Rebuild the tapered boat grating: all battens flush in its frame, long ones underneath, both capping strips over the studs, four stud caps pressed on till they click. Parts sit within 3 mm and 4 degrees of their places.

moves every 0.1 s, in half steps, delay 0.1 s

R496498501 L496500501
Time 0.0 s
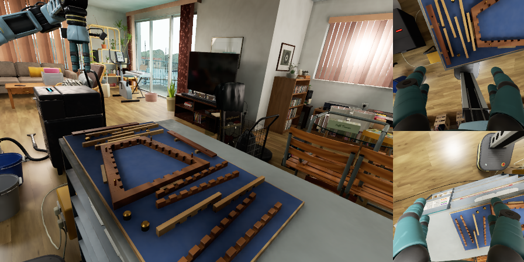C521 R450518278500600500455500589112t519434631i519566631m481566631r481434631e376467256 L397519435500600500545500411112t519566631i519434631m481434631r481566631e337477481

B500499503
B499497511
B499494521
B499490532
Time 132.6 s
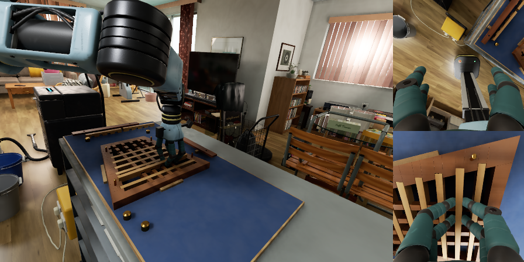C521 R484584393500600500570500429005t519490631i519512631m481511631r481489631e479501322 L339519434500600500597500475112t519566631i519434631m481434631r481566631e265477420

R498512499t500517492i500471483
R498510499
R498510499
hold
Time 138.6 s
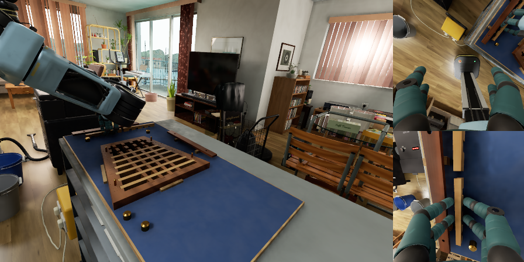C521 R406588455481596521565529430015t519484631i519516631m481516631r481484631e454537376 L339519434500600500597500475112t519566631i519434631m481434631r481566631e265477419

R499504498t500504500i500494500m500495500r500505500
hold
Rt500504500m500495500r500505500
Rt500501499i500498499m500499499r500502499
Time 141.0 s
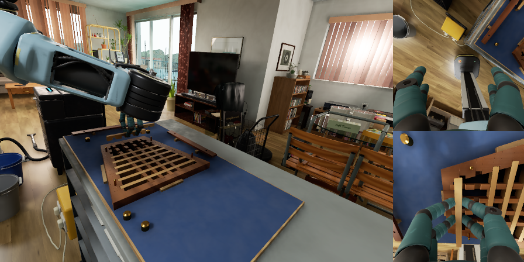C521 R443576425496600505566506425006t519489630i519512631m481512630r481489630e474524353 L339519434500600500597500475112t519566631i519434631m481434631r481566631e265477419

R503530495
R499526498498500499500
R499520498
R499512498
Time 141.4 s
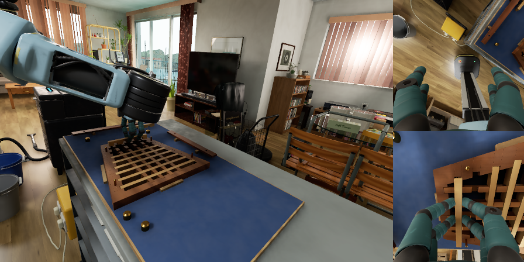C521 R444580425497600503566504425006t519489630i519512631m481512630r481489630e474524352 L339519434500600500597500475112t519566631i519434631m481434631r481566631e265477419

hold
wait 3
Rt500510496i500478489r500518491
hold
R498498499
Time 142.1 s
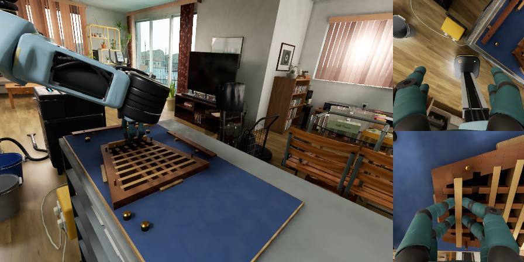C521 R444582425497600503566504425006t519489630i519511631m481512630r481489630e474525352 L339519434500600500597500475112t519566631i519434631m481434631r481566631e265477419

hold
hold
R498500499502500501500
R497502497507498504500
R497502497510498506500
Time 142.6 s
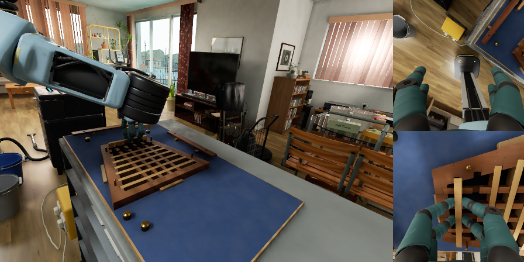C521 R443582425497600504566506425006t519489630i519511631m481512630r481489630e474525351 L339519434500600500597500475112t519566631i519434631m481434631r481566631e265477419

R497502497
R498504499
R498506499
R499508498
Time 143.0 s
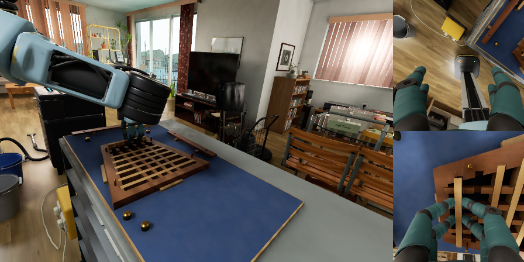C521 R443582425495600507567509426006t519489630i519511631m481512630r481489630e475525350 L339519434500600500597500475112t519566631i519434631m481434631r481566631e265477419

R499508498
R499508498
R499512498
R498510499
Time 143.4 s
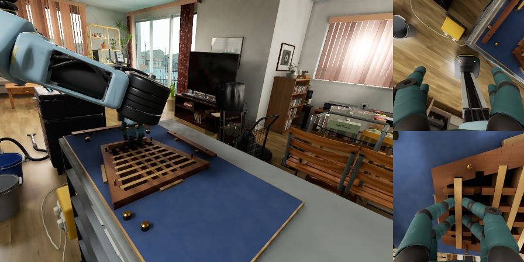C521 R443584425495600507567509426006t519489630i519511631m481512630r481489630e474525349 L339519434500600500597500475112t519566631i519434631m481434631r481566631e265477419

R498510499
R498510499
R498512499
R498512499
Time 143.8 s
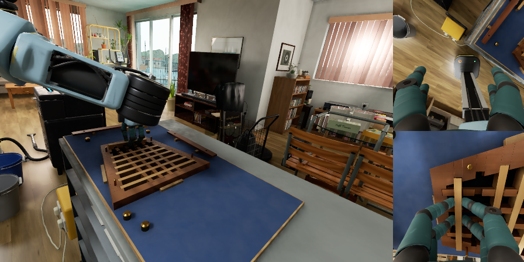C521 R444585425494600507567509426006t519488630i519511631m481511630r481489630e474525350 L339519434500600500597500475112t519566631i519434631m481434631r481566631e265477420

hold
hold
hold
hold
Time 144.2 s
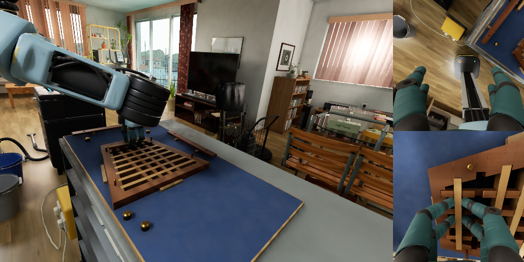C521 R444586425494600507567509426006t519488630i519511631m481511630r481489630e474526349 L339519434500600500597500475112t519566631i519434631m481434631r481566631e265477420

hold
hold
R496502499500500492500
R496504499500500484500
hold
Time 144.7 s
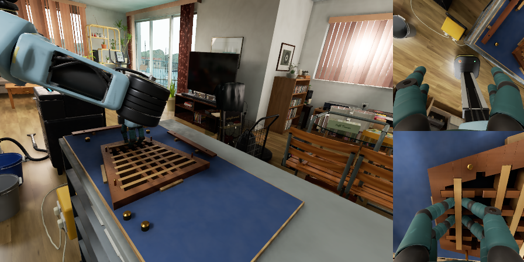C521 R444586425497600507567508426006t519488630i519511631m481511630r481489630e474526350 L339519434500600500597500475112t519566631i519434631m481434631r481566631e265477419

hold
R498502499
hold
hold
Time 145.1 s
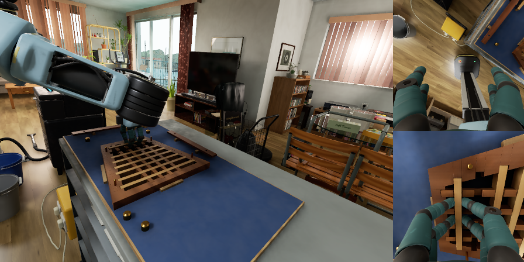C521 R444586425501600507567505426006t519488630i519511631m481511630r481489630e474526351 L339519434500600500597500475112t519566631i519434631m481434631r481566631e265477420

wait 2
R498500499t500506498i500489495m500490496r500509496
Rt500501500i500501500m500501500r500501500
Rt500498500i500502500m500502500r500498500
R498498499t500498500m500502500
Rt500498500r500497500
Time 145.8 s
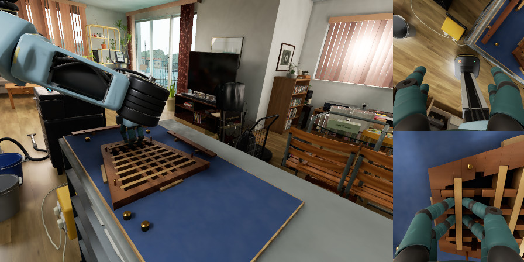C521 R444586425501600507567504426010t519488630i519514631m481514630r481489630e474526351 L339519434500600500597500475112t519566631i519434631m481434631r481566631e265477420

R498496499
R498488499m500499500
R496478501t500498500r500497501
R497462503
R498454507t500499500
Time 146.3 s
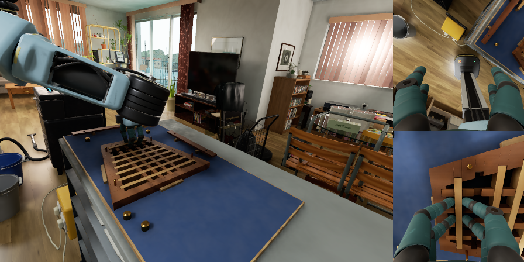C521 R443585425501600507567504426011t519486630i519514631m481514630r481487630e474526351 L339519434500600500597500475112t519566631i519434631m481434631r481566631e265477419

R492452531503500503500t500501500r500501500
R485458560506500507500t500500501i500502500m500501500r500499500
R480470593507500511500m500502500
R474482615510500512500t500499501i500502500
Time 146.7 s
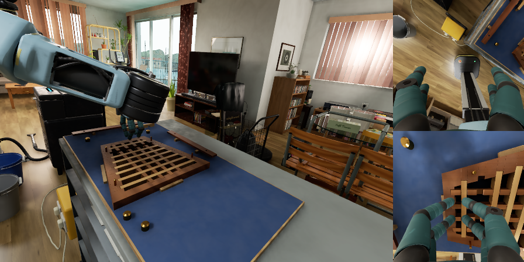C521 R442577431499600509567507426012t519485631i519514631m481514630r481486630e472526358 L339519434500600500597500475112t519566631i519434631m481434631r481566631e265477419

R471492628512500513500r500499501
R468496633513500515500i500501500m500501501
R468498633514500515500t500499500
R470498633514500515500r500499500
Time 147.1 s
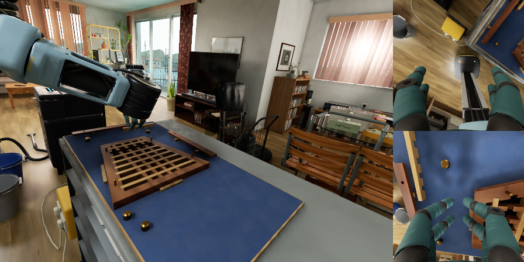C521 R437575453490599514566516427015t519485631i519516631m481516631r481484631e462528374 L339519435500600500597500475112t519566631i519434631m481434631r481566631e265477419

R473498626514500515500
R475498613514502513500
R481502580
R487504549507502504500
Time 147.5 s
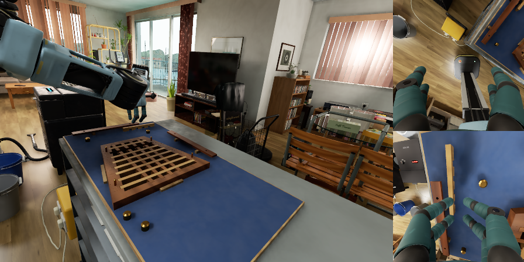C521 R432575474482596519564527428016t519484631i519516631m481516631r481484631e449525388 L339519435500600500597500475112t519566631i519434631m481434631r481566631e265477419

hold
R498502507504500501500
hold
hold
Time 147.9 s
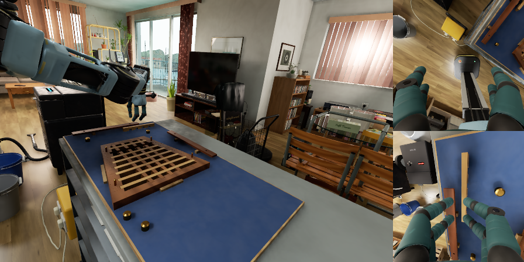C521 R431576478480596522563529428016t519484631i519516631m481516631r481484631e446524390 L339519434500600500597500475112t519566631i519434631m481434631r481566631e265477419

hold
R499506498
R501514498
R501528498
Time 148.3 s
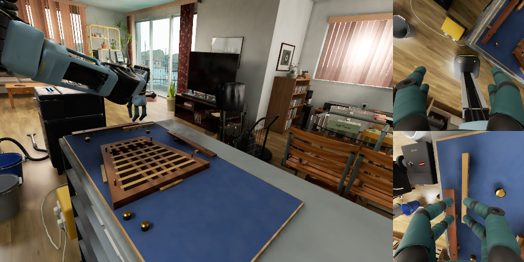C521 R431576479480596522563530428016t519484631i519516631m481516631r481484631e446524390 L339519434500600500597500475112t519566631i519434631m481434631r481566631e265477419

R501538498
R499544498
R499546496
R499540496
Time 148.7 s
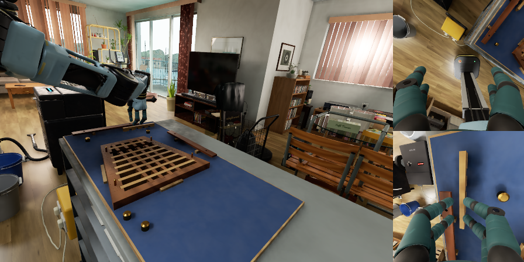C521 R431582479480596522563529428016t519484631i519516631m481516631r481484631e445526390 L339519434500600500597500475112t519566631i519434631m481434631r481566631e265477419

R499530496
R499516496
hold
hold
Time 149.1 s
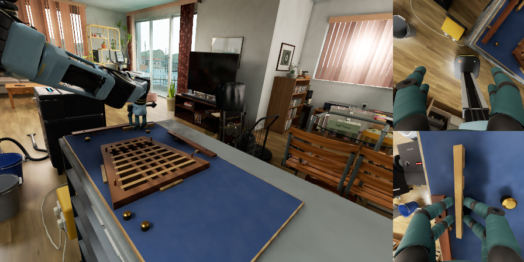C521 R431588479480596522563530428016t519484631i519516631m481516631r481484631e443527390 L339519434500600500597500475112t519566631i519434631m481434631r481566631e265477419

R499502498m500501500
Rt500506500i500496500m500495500r500505500
Rm500496500
Rt500506500i500496500m500496500r500505500
Rt500502499i500499499m500499499r500502499
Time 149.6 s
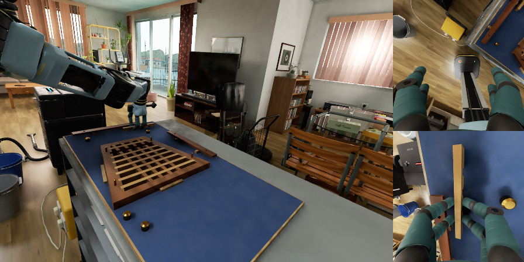C521 R432588478481596522563529428010t519488632i519514631m481513631r481486631e443527390 L339519434500600500597500475112t519566631i519434631m481434631r481566631e265477419

Rt500506497i500491496m500491496r500509496
Rt500511494i500483492m500483492r500516492
Rt500514493i500479490m500479490r500520490
Rt500512494
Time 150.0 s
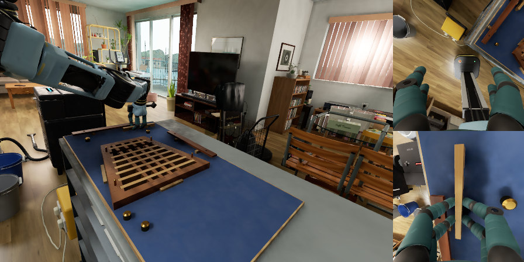C521 R432588479481596522563529428007t519490630i519513630m481512630r481489630e443528390 L339519434500600500597500475112t519566631i519434631m481434631r481566631e265477419

R499494496i500479490
R499484496
R499468496
R500452494
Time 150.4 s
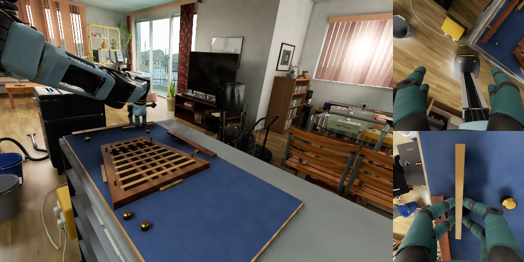C521 R431588479481596522563529428006t519490630i519513630m481512630r481489630e443528390 L339519435500600500597500475112t519566631i519434631m481434631r481566631e265477419

R503442481499500498500
R508438454497500497500
R511448420492500494500
R517464389490500492500
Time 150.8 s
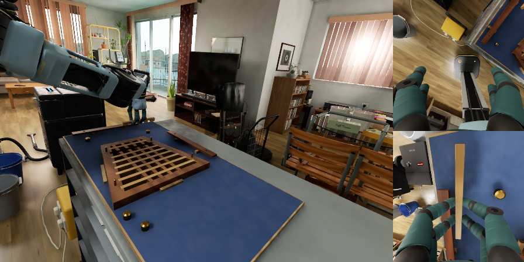C521 R432579476482596522564529428006t519490630i519513630m481512630r481489630e449526387 L339519435500600500597500475112t519566631i519434631m481434631r481566631e265477419

R522480367487500491500
R523492357487500491500
R522498355485500492500
R522500355485500492500
